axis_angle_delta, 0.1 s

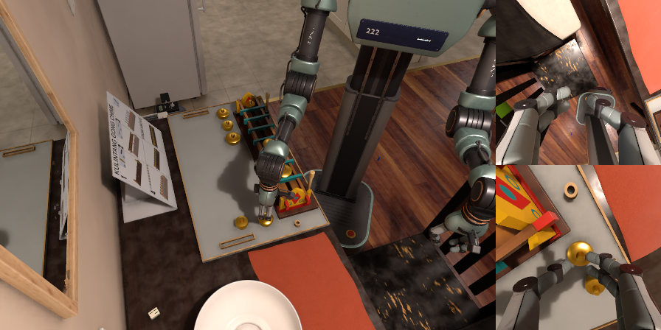R 500 -251 828, 0 0 -100, 99 13 0, 21, tips 0 -19 146, 12 19 146, -12 19 147. L 523 260 967, -1 1 -100, 8 -100 -1, 24, tips 0 21 145, 12 -20 147, -12 -20 146. Base. Camera 1083 -114 1800, -60 -21 -77, -33 94 0

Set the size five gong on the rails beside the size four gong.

right position: 0.1 0.0 -0.6; gripper: 2.1; thumb: 0.0 -0.1 0.0; index: 0.0 0.0 0.0; middle: 0.0 0.1 0.0
left position: 0.0 0.0 0.0; gripper: 2.4; thumb: 0.0 0.0 0.0; index: 0.0 -0.1 0.0; middle: 0.0 0.0 0.0
base: 0.0 0.0 0.0
